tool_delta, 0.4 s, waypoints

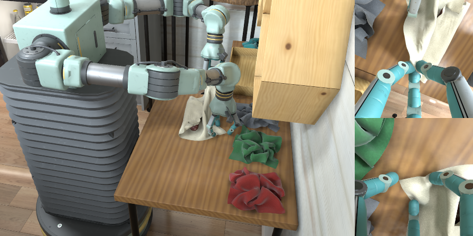R 161 832 995, 0 100 1, -94 -1 35, 52, tips 0 -34 146, 30 17 146, -29 17 146. L 130 721 1152, -6 95 -31, -66 -27 -70, 0, tips 0 12 148, 5 -2 149, -5 -2 149. Base. Camera 846, 0 62 79, 100 0 0

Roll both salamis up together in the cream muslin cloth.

R498504503500500500448t500526491i471484488m529484488 L503497506500500500533t500476486i468517474m532517474 B500500500
